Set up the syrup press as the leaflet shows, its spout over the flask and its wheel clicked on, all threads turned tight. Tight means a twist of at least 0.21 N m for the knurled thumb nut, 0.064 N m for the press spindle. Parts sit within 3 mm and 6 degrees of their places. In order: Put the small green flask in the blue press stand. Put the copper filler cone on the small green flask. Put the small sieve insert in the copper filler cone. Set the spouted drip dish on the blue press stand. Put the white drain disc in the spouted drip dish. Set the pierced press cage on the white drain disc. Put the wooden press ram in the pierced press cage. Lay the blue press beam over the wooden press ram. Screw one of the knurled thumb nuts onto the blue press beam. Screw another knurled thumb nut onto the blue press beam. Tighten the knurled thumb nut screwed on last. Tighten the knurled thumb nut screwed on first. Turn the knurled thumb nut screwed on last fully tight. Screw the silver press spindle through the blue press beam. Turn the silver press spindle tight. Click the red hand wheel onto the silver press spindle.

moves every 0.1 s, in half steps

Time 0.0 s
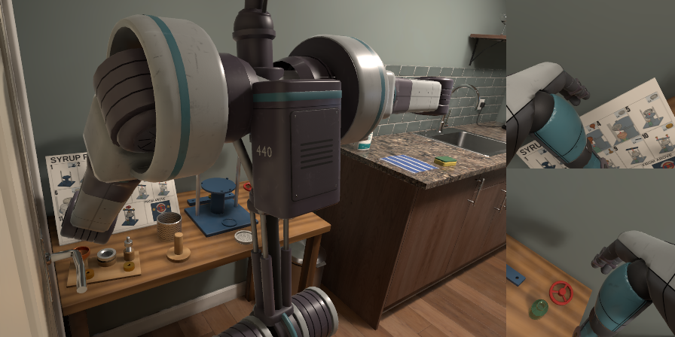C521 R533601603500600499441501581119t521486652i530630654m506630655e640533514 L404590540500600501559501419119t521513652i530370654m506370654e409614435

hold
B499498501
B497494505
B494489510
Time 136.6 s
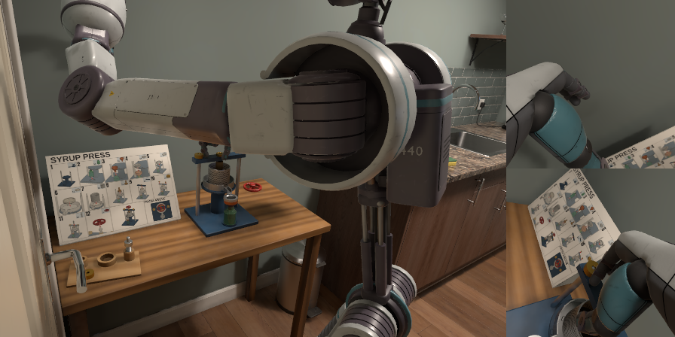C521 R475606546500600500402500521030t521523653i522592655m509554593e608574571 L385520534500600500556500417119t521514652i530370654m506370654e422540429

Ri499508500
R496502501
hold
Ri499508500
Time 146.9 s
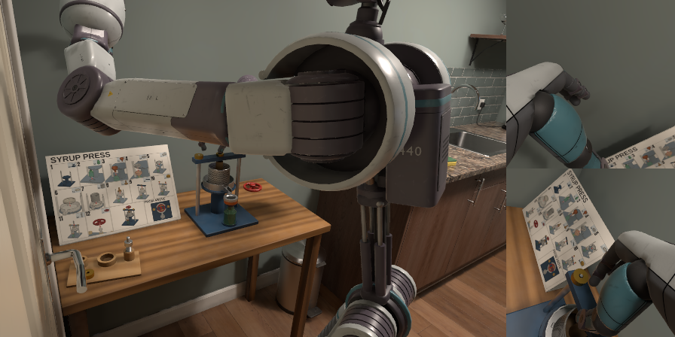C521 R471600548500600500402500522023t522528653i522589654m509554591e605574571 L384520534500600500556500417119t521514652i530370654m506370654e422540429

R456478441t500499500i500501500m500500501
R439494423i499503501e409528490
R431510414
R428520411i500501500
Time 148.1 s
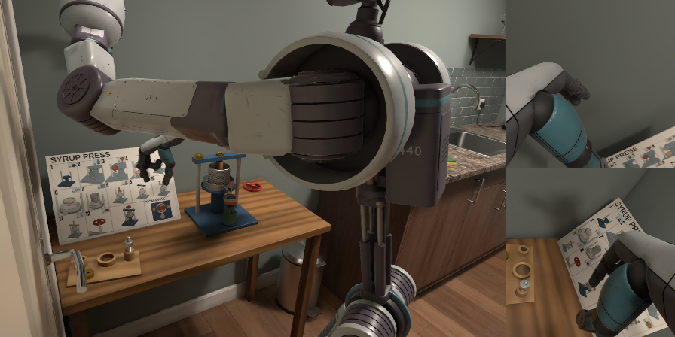C521 R431615498501600500402501522026t522526653i522590655m509554593e551594552 L384520534500600500556500417119t521514652i530370654m506370654e422540429

R435546416e430528441
R435546419e433526439
R433544420e435522437
R433546420e436520436
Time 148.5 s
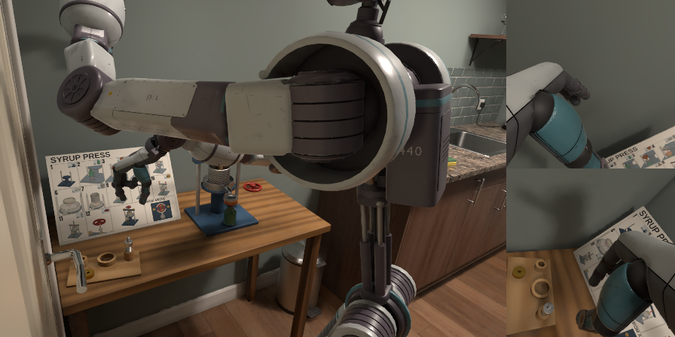C521 R419624483501600500402501522026t522526653i522590655m509554593e536600539 L384520534500600500556500417119t521514652i530370654m506370654e422540429

R432546419e436516433
R432544419
R432542419
R432542419
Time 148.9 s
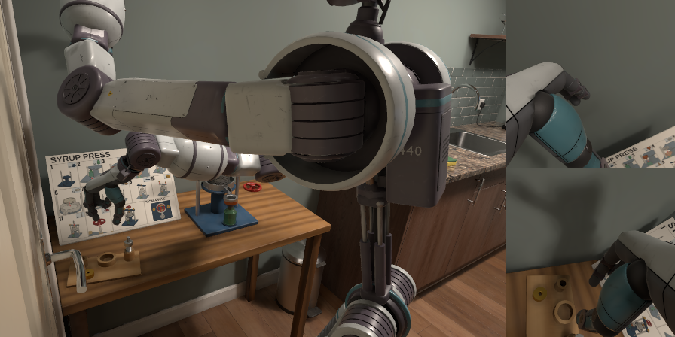C521 R403634464501600500402501522026t522526653i522590655m509554593e523602525 L384520534500600500556500417119t521514652i530370654m506370654e422540429

R436540423e447502430
R444534432
R459524451
R479514475
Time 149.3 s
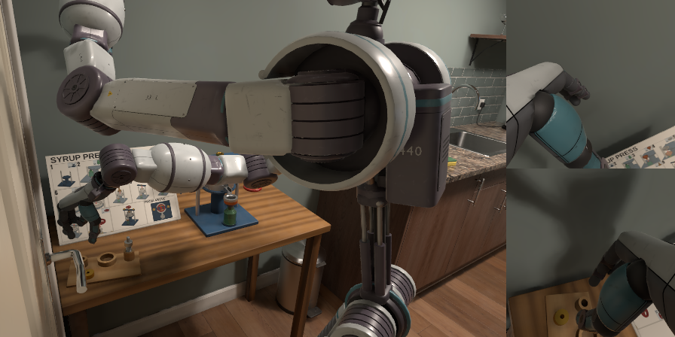C521 R393640451501600500402501522026t522526653i522590655m509554593e513602511 L384520534500600500556500417119t521514652i530370654m506370654e422540429

hold
hold
hold
hold
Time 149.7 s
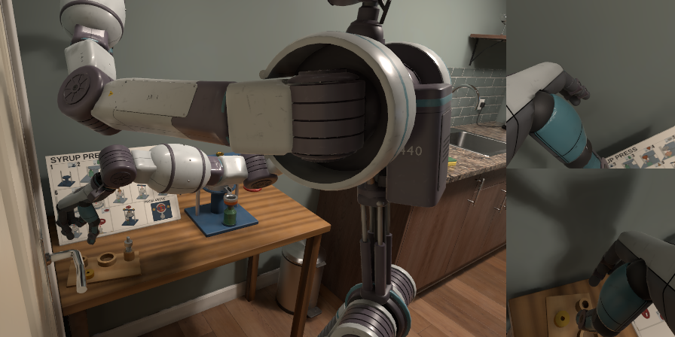C521 R393640451500600500402500522026t522526653i522590655m509554593e513603510 L384520534500600500556500417119t521514652i530370654m506370654e422540429

R504526502
R507550505
R508564504
R504560505e513516497
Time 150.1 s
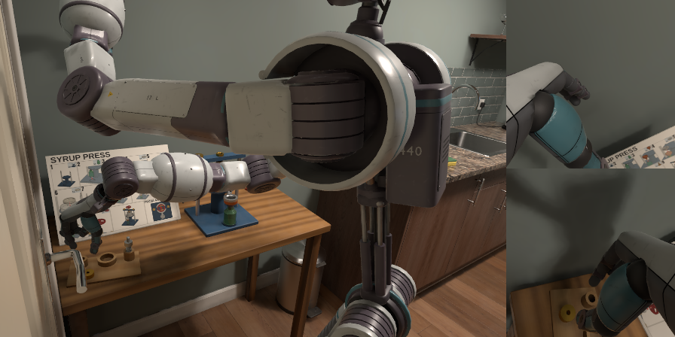C521 R394650452501600500402501522026t522526653i522590655m509554593e515606510 L384520534500600500556500417119t521514652i530370654m506370654e422540429

R503560503
R501564502
R502564499
R499560498
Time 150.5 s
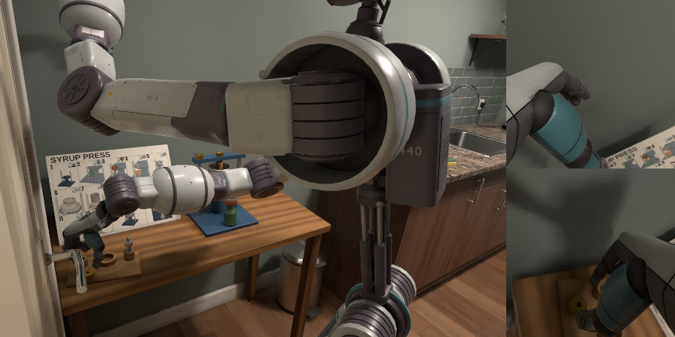C521 R394663452501600500402501522026t522526653i522590655m509554593e518609508 L384520534500600500556500417119t521514652i530370654m506370654e422540429

R500552500
R500544500
R500524500e502502499
hold
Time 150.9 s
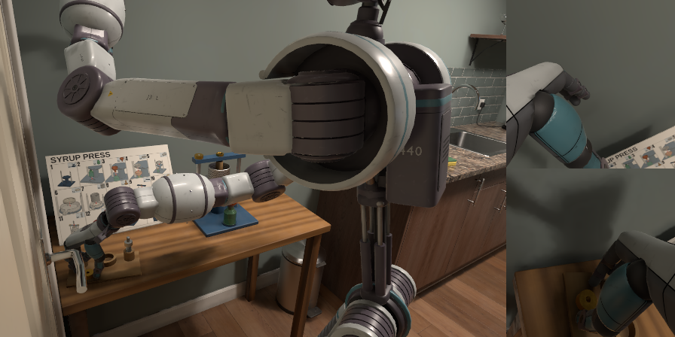C521 R394669452500600500402500522026t522526653i522590654m509554593e519611506 L384520534500600500556500417119t521514652i530370654m506370654e422540429

hold
hold
Rt500503500i500497500
Rt500504500i500496500
hold
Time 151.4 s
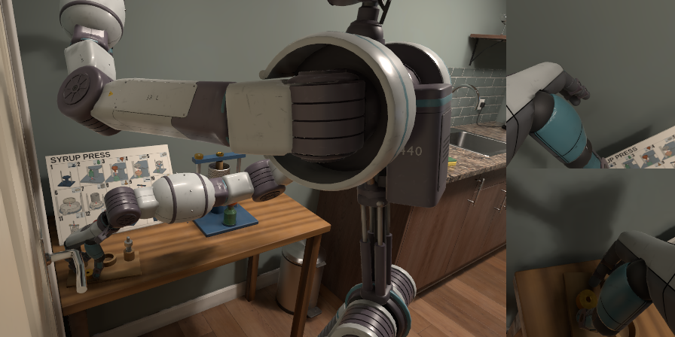C521 R394669452500600500402500522022t522529653i522589655m509554593e519611506 L384520534500600500556500417119t521514652i530370654m506370654e422540429

Rt500504500i501495500
Ri501495500
Rt500504500i501495500
Ri501495500
Rt500504500i501494500
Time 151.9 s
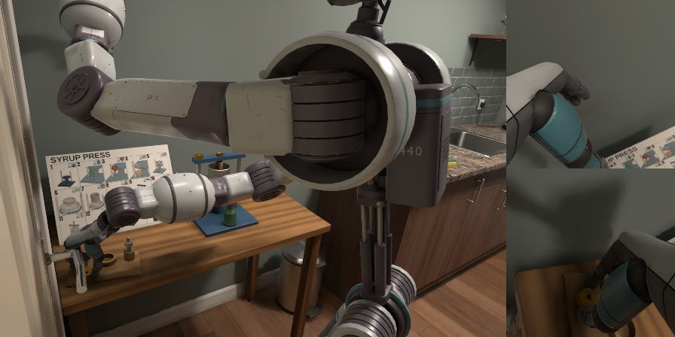C521 R394669452500600500402500522017t522532653i523585655m509554593e519611506 L384520534500600500556500417119t521514652i530370654m506370654e422540429

Ri500494500
Rt499504500i500493500
Rt499499500i500495499
Rt500503499i501493498m500500499
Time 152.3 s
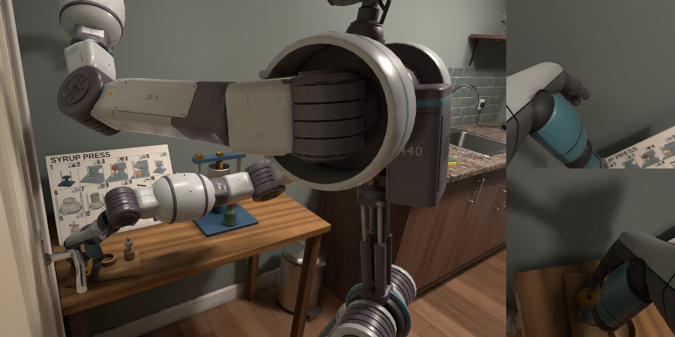C521 R394669452500600500402500522014t521533653i523582655m509554593e519611506 L384520534500600500556500417119t521514652i530370654m506370654e422540429

Rt501508498i501490497m500500496
Rt502513497i502488497
R505492503m500500496
R511468507m500500496
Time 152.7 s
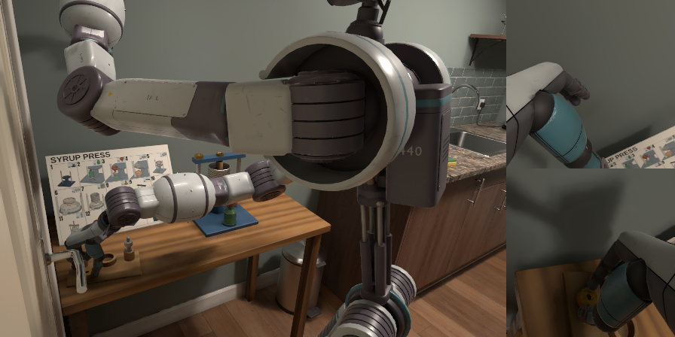C521 R395669452500600500402500522013t521535653i523581655m509554588e519611506 L384520534500600500556500417119t521514652i530370654m506370654e422540429

R524442519m500500496
R545424535m500500496
R565426550e542490572
R573430556m500500496e548488577
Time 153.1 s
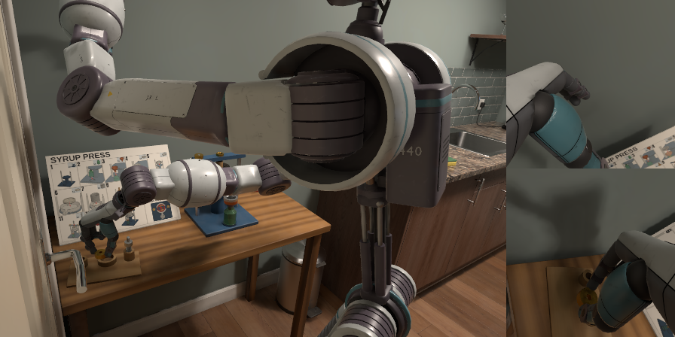C521 R403656458500600500402500522013t521535653i523581655m509555584e525610516 L384520534500600500556500417119t521514652i530370654m506370654e422540429

R574432561e553486576
R574436563m500500496e555486572
R575440565e558484569
R575440568m500501498e559480568
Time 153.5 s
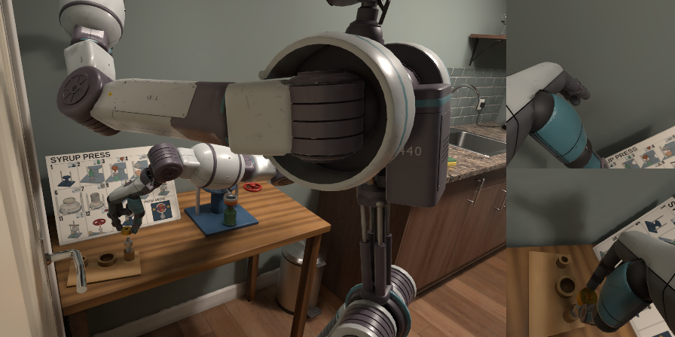C521 R418642471499600500402499522013t521535653i523581655m509555579e537608531 L384520534500600500556500417119t521514652i530370654m506370654e422540429

R573440569e561476567
R575442571e562474565
R575446571e567472564
R573444575e568468563
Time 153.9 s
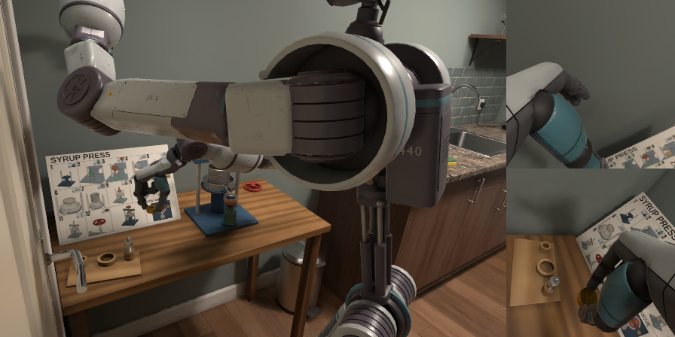C521 R435629487499600500402499522013t521535653i523581655m509556579e550603545 L384520534500600500556500417119t521514652i530370654m506370654e422540429

R571444576e571462560
R570446577
R568448579
R569450580
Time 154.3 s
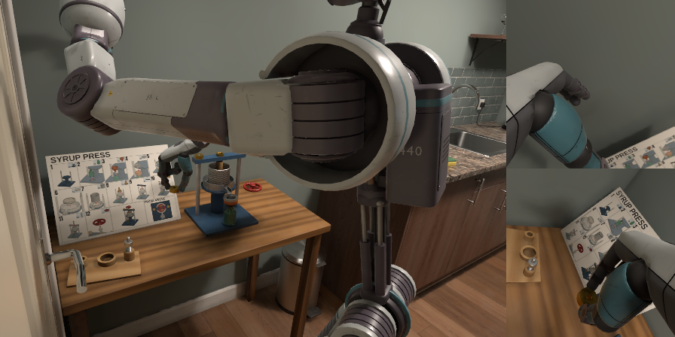C521 R449618503500600500402500522013t521535653i523581655m509556579e566595557 L384520534500600500556500417119t521514652i530370654m506370654e422540429

R569450583
R568452584e588444549
R566454585
R566456585
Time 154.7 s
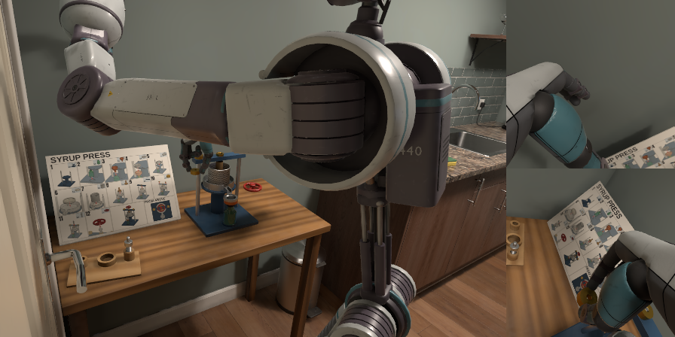C521 R463608520500600500402500522013t521535653i523581655m509556579e584585566 L384520534500600500556500417119t521514652i530370654m506370654e422540429

R565460587
R564462590
R564464592
R564468592
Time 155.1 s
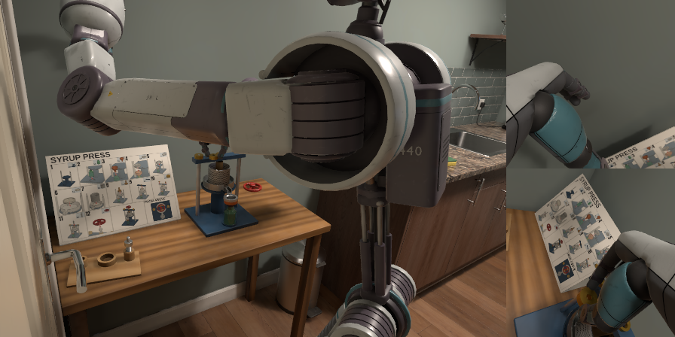C521 R476601538500600500402500522013t521535653i523581655m509556579e605573572 L384520534500600500556500417119t521514652i530370654m506370654e422540429

R563474594e598428512
R562480596502498499500
R561488598
R561496598500500500500
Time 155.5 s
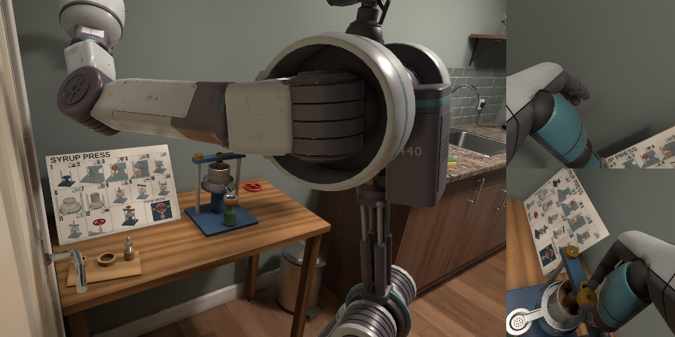C521 R489597558500600501402500521013t521535653i523581655m509556579e624559573 L384520534500600500556500417119t521514652i530370654m506370654e422540429

R557510590
R547526575
R532528551t503512497
R515516524
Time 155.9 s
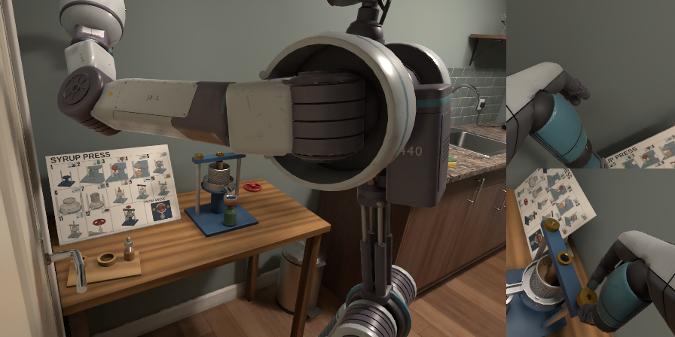C521 R498601572500600500402500521013t522535653i523581655m509556579e637550570 L384520534500600500556500417119t521514652i530370654m506370654e422540429

hold
hold
hold
R499500498
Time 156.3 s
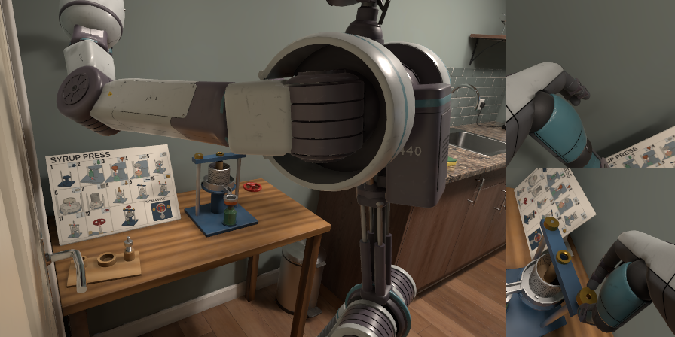C521 R498602571500600501402500521013t523535653i523581655m509556579e637549570 L384520534500600500556500417119t521514652i530370654m506370654e422540429

R496502498
R495504497
R495506497
R496506495
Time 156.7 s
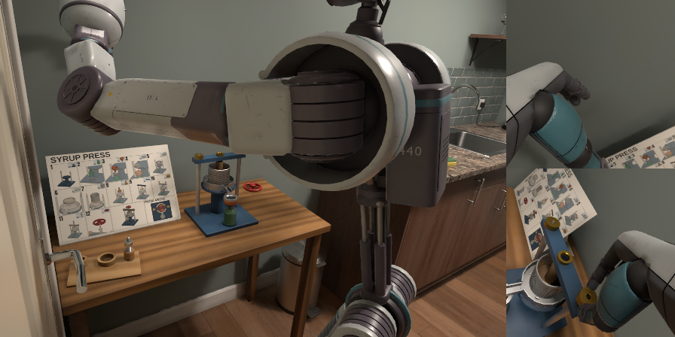C521 R497603571500600501402500521013t523535653i523581655m509556579e637550570 L384520534500600500556500417119t521514652i530370654m506370654e422540429

R497506497
R499508498498502501500
R500510500
R500500500500500500500t501511497
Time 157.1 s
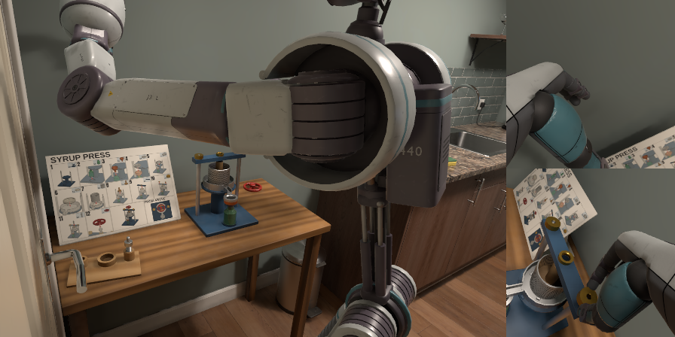C521 R497604571500600500402500522013t523535653i523581655m509556579e636551570 L384520534500600500556500417119t521514652i530370654m506370654e422540429

R500498500
hold
hold
hold
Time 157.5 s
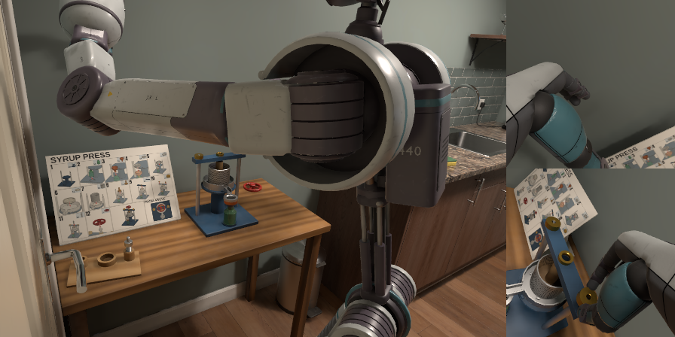C521 R496603571500600500402500522013t523534653i523581655m509556579e636551570 L384520534500600500556500417119t521514652i530370654m506370654e422540429

hold
R501496502
R501492502
R500490500
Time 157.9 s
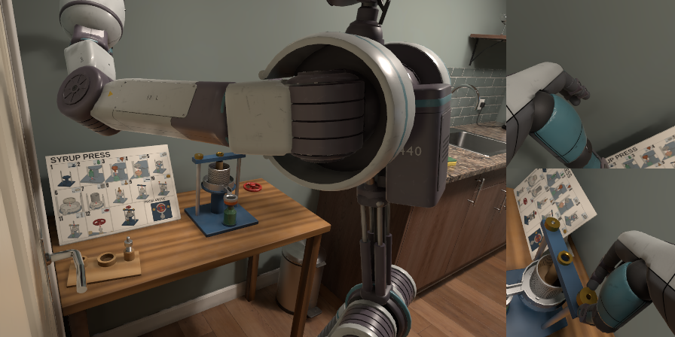C521 R497602571500600500402500522013t523535653i523581655m509556579e637551570 L384520534500600500556500417119t521514652i530370654m506370654e422540429

R499490498
hold
hold
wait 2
R503504500498500501500
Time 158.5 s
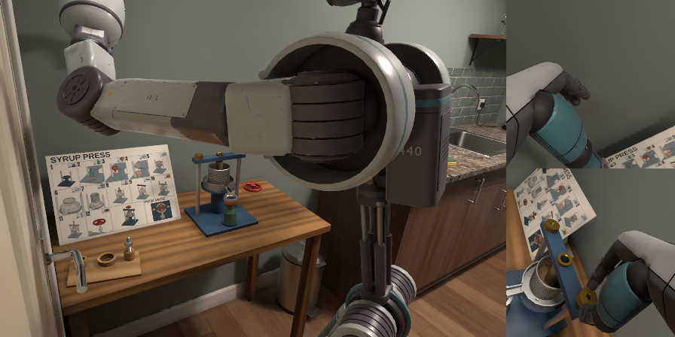C521 R496601571500600500402500522013t523535653i523581655m509556579e636550570 L384520534500600500556500417119t521514652i530370654m506370654e422540429

R503508500
R503510500
R500512500
R500512500
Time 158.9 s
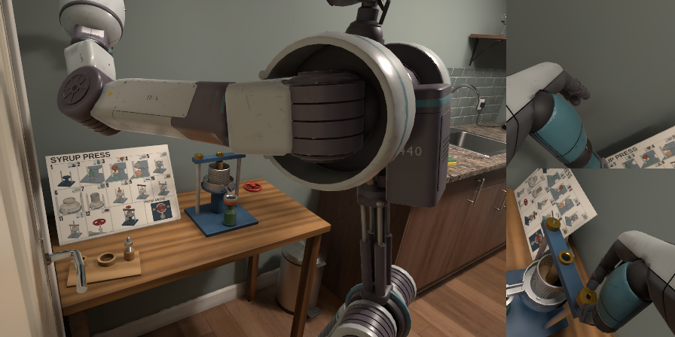C521 R497603571499600500402499522013t523535653i523581655m509556579e637550570 L384520534500600500556500417119t521514652i530370654m506370654e422540429

R500510500
hold
R500500500
hold
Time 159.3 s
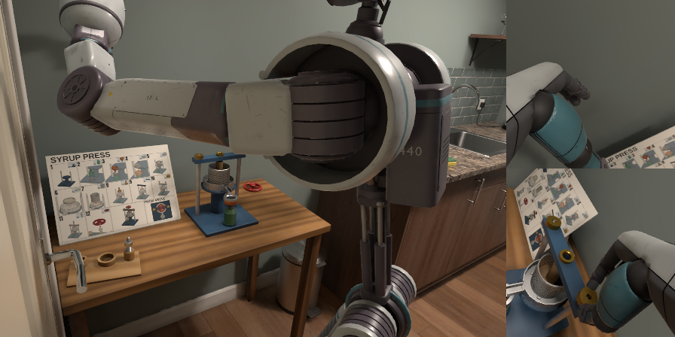C521 R497604571499600500402499522013t523535653i523581655m509556579e637551570 L384520534500600500556500417119t521514652i530370654m506370654e422540429

hold
hold
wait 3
R500502500
R500502500500504500500t500512497
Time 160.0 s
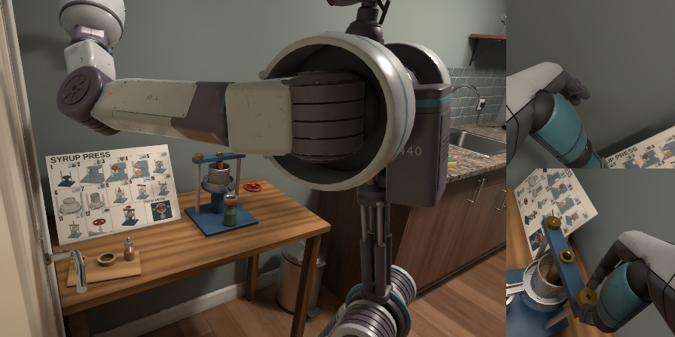C521 R497604571499600500402499522013t523535653i523581655m509556579e637551570 L384520534500600500556500417119t521514652i530370654m506370654e422540429

R500502500500514500500
R500504500500526500500
R500504500500536500500
R500502500500540500500
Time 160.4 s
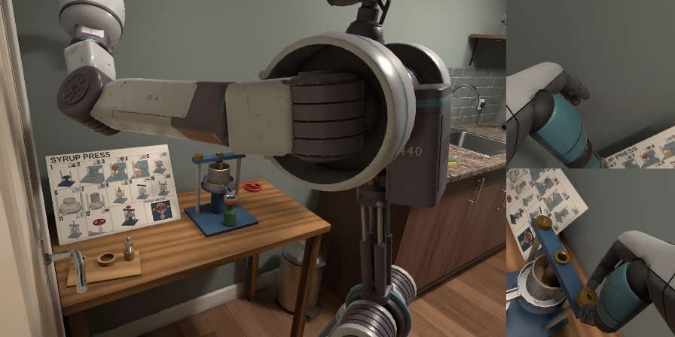C521 R497604570499600500407499537013t521535652i523581655m509556579e637552570 L384520534500600500556500417119t521514652i530370654m506370654e422540429

R500502500500542500500
R500504500500542500500
R500504500500542500500
R500502500502542499500
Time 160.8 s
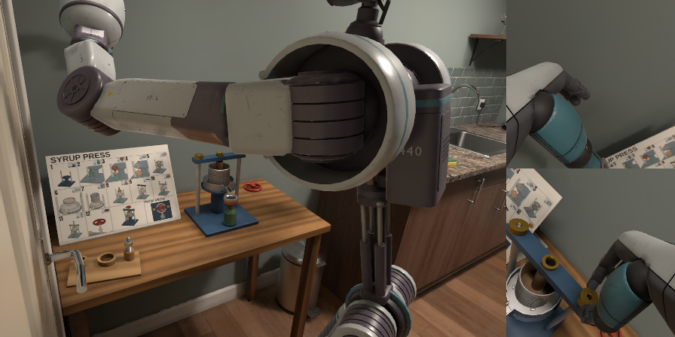C521 R497604570498600499422499562013t521535652i523581655m509556579e633557570 L384520534500600500556500417119t521514652i530370654m506370654e422540429

R499502498502544499500
R497504500502538499500
Rt503511498
R500502500502506499500
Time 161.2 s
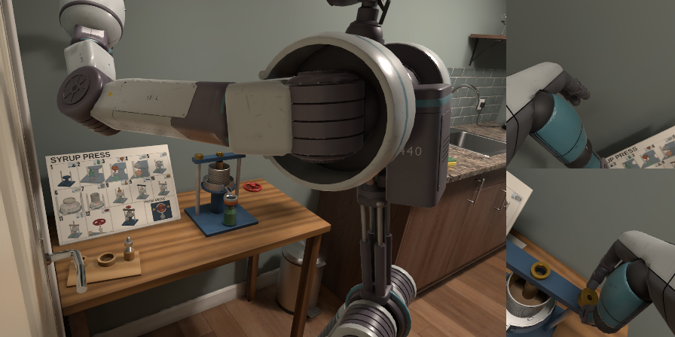C521 R497604570499600500439499579013t520534653i523580655m509556579e627563570 L384520534500600500556500417119t521514652i530370654m506370654e422540429

hold
hold
R498504501t502507499i501494499
Rt500501500i500499500
Rt500499500i500501500
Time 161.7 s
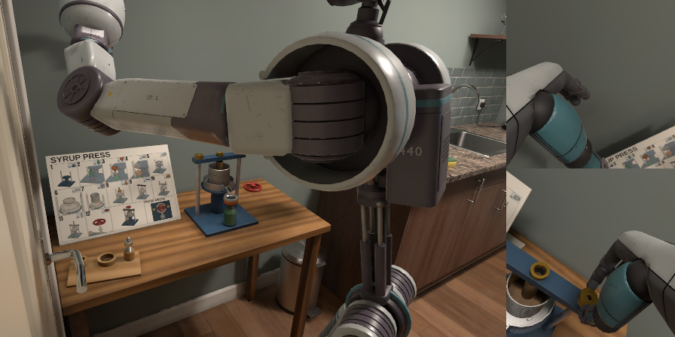C521 R497604570499600501439499579014t521533653i523581655m509556579e627563570 L384520534500600500556500417119t521514652i530370654m506370654e422540429

R499502498
R503500495i500501500
R511500488t500499500i500501500
R530502493500492500500t500496500i499503500
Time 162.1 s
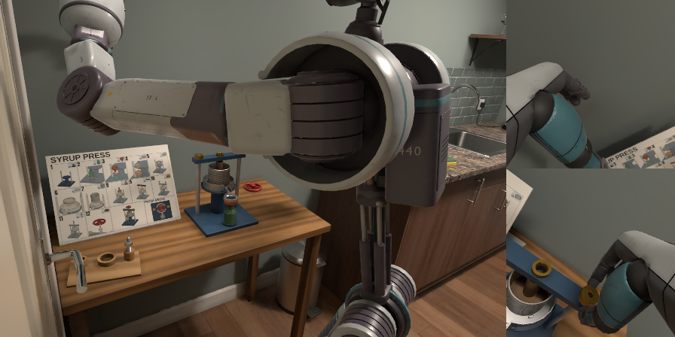C521 R498604570499600501439499579017t520533653i523585655m509556579e628562570 L384520534500600500556500417119t521514652i530370654m506370654e422540429

R548502499500482500500t501492500i499507499m500499506
R558502491499476498500t501491500i499507498m500498509
R549500475499474498500i499504498m500498509
R529500460498474501500m500500507
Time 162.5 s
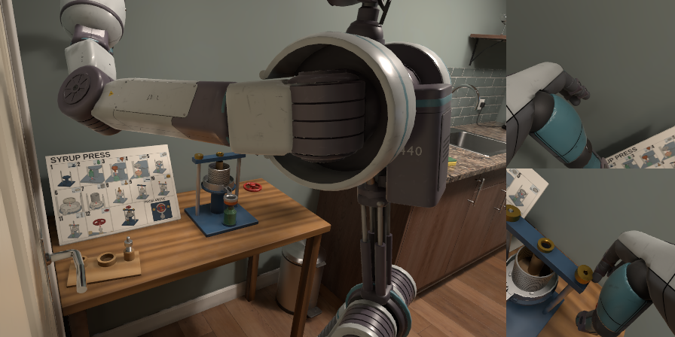C521 R508605567499600501427499568033t521523653i521600654m509553588e641550569 L385520534500600500556500417119t521514652i530370654m506370654e422540429

R507502455498474501500i500496499m500501505
R482500460499474498500i500495500
R458500462497470500500i501492500m500500502
R444502477497466500500i500496501
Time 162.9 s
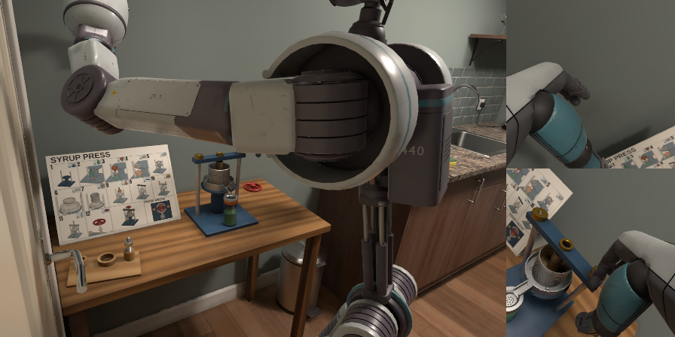C521 R506605560499600501417499555028t522522653i522587653m509554592e642549568 L385520535499600500556500417119t521514652i530370654m506370654e422540430

R452502514499470498500i499504501
R473504543499472498500i499506502
R496502558500474500500i499505501
R521502560500476500500i499504501
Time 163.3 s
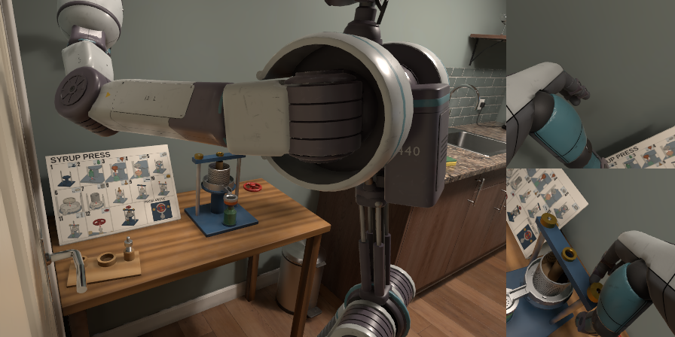C521 R500605568500600500408500538032t521523653i522597655m509554593e639551569 L383520534500600500556500417119t521514652i530370654m506370654e421540429

R538502552500476500500i498500500
R547500528500476500500
R545500504500478500500i500494499
R535500476500486500500i500494499
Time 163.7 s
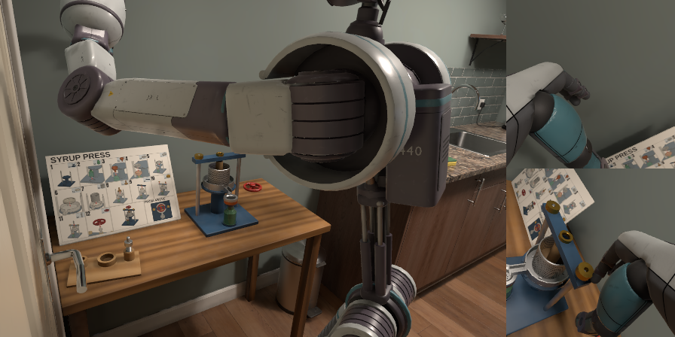C521 R508605573500600501403500525033t521523653i521598655m509554593e648540567 L384520535500600500556500417119t521514652i530370654m506370654e422540429

R519502458i500493499
R495502447
R471502453
R455502475
